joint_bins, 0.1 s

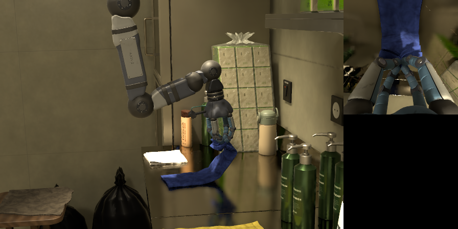R joints 67 2 119 1 -111 -48, 132 -304 938, 7 -15 -99, 94 -31 11, 3, tips 0 -9 145, 11 0 144, 1 10 145, -12 1 145. Torso joints 489. Base. Camera -1540 -535 1369, 95 24 -20, 24 -97 -3

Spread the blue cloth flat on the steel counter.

128 136 111 129 132 126 0 128 128 128 128 128 128 128 128 128 128 128 128 128 128 128 128
